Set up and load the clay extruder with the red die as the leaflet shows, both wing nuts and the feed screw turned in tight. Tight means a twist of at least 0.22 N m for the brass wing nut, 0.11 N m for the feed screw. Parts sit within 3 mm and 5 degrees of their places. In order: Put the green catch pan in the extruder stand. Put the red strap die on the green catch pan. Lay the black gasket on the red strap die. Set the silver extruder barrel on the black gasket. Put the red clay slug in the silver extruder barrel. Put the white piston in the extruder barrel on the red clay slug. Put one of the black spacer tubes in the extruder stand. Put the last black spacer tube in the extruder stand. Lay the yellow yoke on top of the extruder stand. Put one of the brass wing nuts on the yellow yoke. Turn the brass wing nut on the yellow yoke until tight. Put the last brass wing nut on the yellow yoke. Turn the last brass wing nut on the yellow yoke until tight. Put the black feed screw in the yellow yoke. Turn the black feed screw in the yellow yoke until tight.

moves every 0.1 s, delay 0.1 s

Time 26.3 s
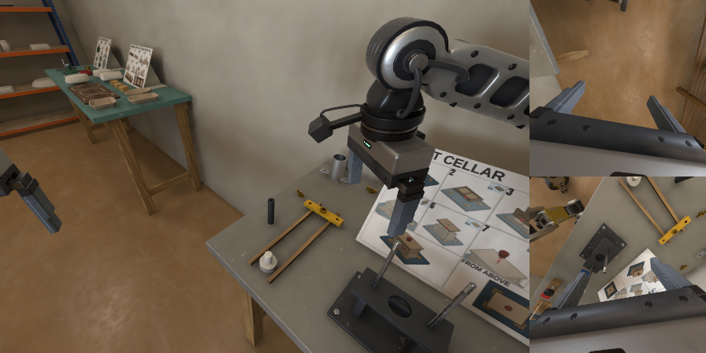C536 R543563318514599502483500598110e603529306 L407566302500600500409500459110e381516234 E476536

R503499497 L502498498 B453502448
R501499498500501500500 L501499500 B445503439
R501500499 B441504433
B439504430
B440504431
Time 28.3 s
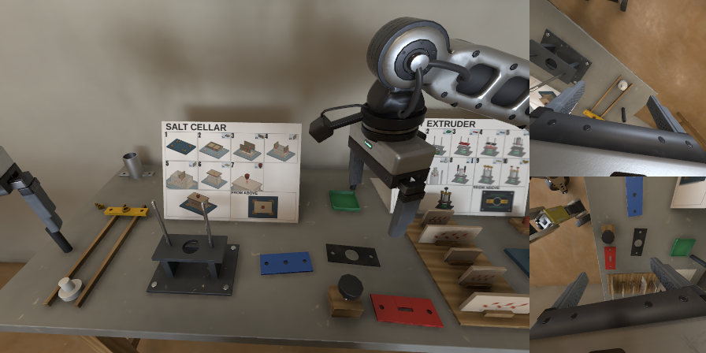C536 R543563318514599502483500599110e603529304 L407566302500600500409500459110e381516231 E476536

B510499484
R500500499 L499499498
L499499497
hold
R499500501500499500500
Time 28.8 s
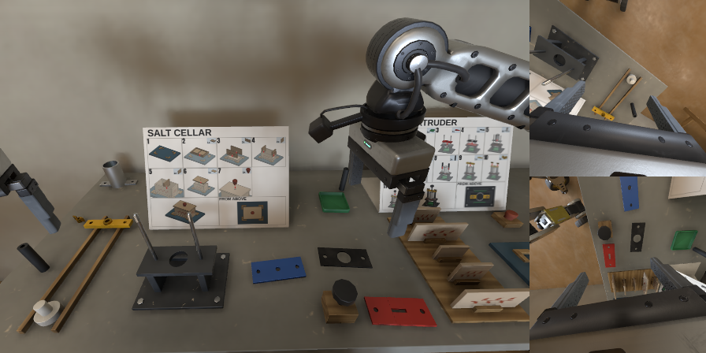C536 R543563318514599502483500599110e604529305 L407566302500600500409500459110e381517235 E476536

R500500501
hold
hold
R503497512500496500500 L498488495
R506496525500492500500 L495478487
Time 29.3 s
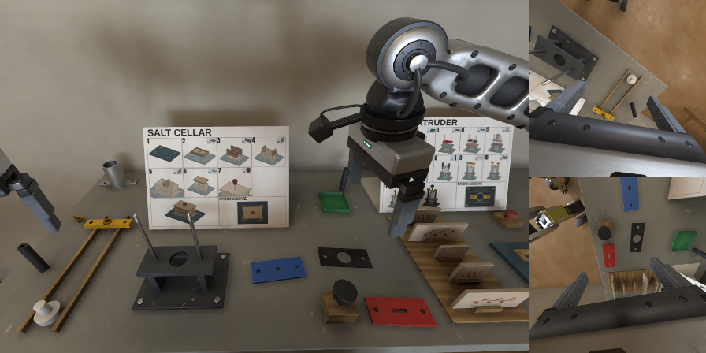C536 R543563319514599502482500598110e604529304 L407566301500600500409500459110e381517235 E476536

R507505532500488500500 L490480474
R507516534500484500500 L486490462
R508521534500482500500 L484502458
R508523534501481500500 L484510460
R507525534501482500500 L487516468
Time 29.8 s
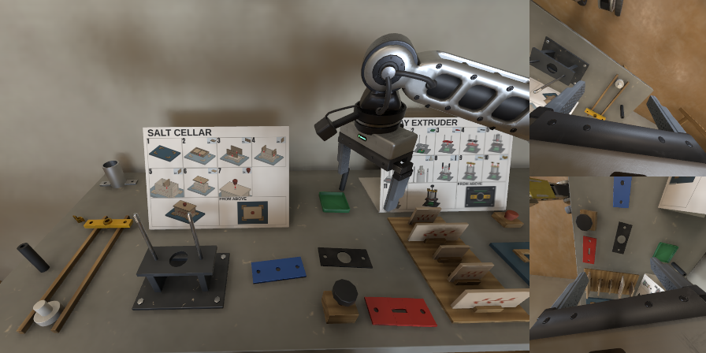C536 R547569337512599505456501590110e604531304 L400560284500600501409500459110e376517219 E476536

R507526533501482500500 L492518478
R507526533501482500500 L496512489
R506527533501482500500
R506528532501482500500
R506528531500481500500
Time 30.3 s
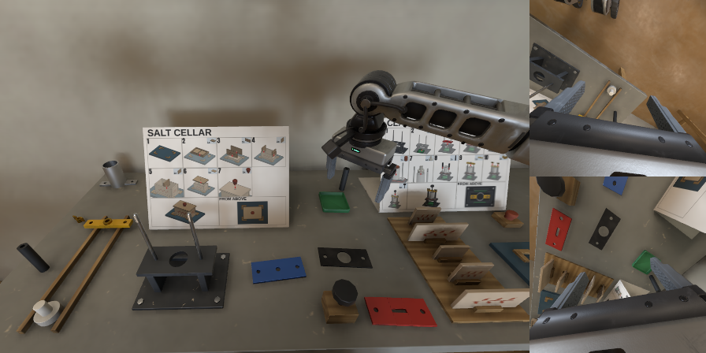C536 R551584355510599510428500569110e603535306 L397566276500600500409500459110e374523208 E476536

R506528531500481500500
R506528530501482500500
R506529530501482500500
R506530529501482501500e490505508
R505530529501482501500
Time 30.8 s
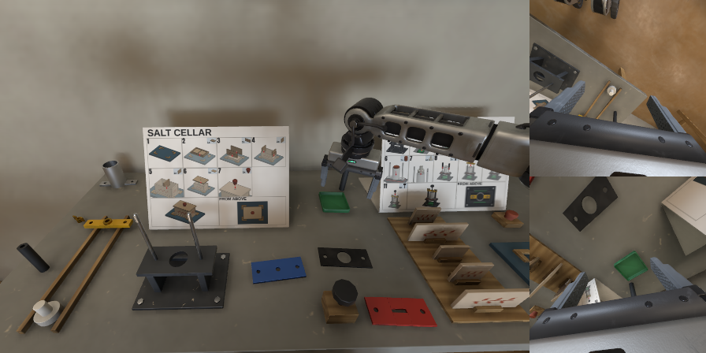C536 R554599372506599512408501540110e598539310 L397566276500600500409500459110e374522208 E476536

R505530528501482500500
R505533525500482500500
R504534523500483500500
R502532518501486500500
R501527512501490500500
